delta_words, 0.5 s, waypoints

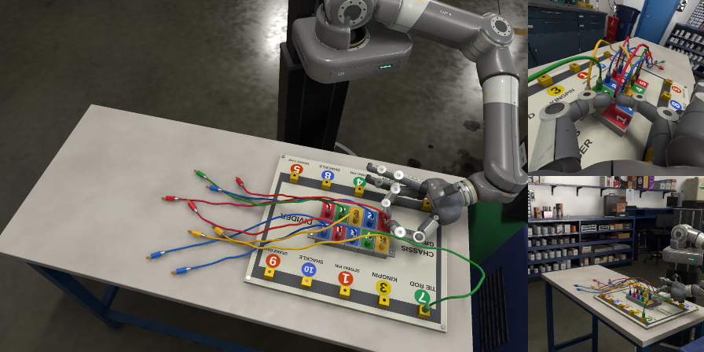R 289 839 449, -94 27 -22, -27 -16 95, 5, tips 0 -19 158, 30 125 157, 0 9 160, -30 119 162. Base. Camera 919, 0 83 56, 100 0 0

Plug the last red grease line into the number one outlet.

R right 2 down 14 away 1 close 5t500519491i500488509m500476484r500494505 B500500500
